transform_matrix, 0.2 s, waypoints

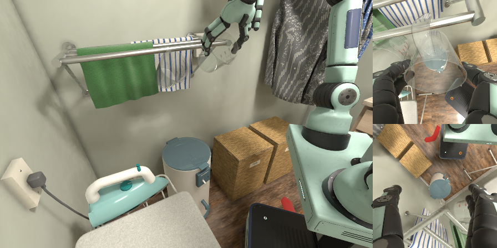R 432 -311 1389, 0 0 -100, 0 100 0, 152, tips 0 -92 177, 15 90 178, -15 90 178. L 536 -102 1318, 42 -34 -84, -75 -66 -11, 107, tips 0 67 176, 15 -62 178, -15 -62 178. Camera 423 614 1425, 30 -79 -53, -94 -33 -4
right matrix: -1.000 0.001 0.001 0.432 0.001 1.000 0.000 -0.311 -0.001 0.000 -1.000 1.389; gripper: 0.152; thumb: 0.000 -0.092 0.177; index: 0.015 0.090 0.178; middle: -0.015 0.090 0.178
left matrix: 0.514 -0.746 0.422 0.536 -0.676 -0.656 -0.336 -0.102 0.528 -0.113 -0.842 1.318; gripper: 0.107; thumb: 0.000 0.067 0.176; index: 0.015 -0.062 0.178; middle: -0.015 -0.062 0.178

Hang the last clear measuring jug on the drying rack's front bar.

right matrix: -1.000 0.001 0.000 0.432 0.001 1.000 0.000 -0.311 0.000 0.000 -1.000 1.389
left matrix: 0.512 -0.746 0.426 0.552 -0.674 -0.656 -0.339 -0.119 0.532 -0.113 -0.839 1.303; gripper: 0.092; thumb: 0.000 0.044 0.177; index: 0.015 -0.040 0.177; middle: -0.015 -0.039 0.177
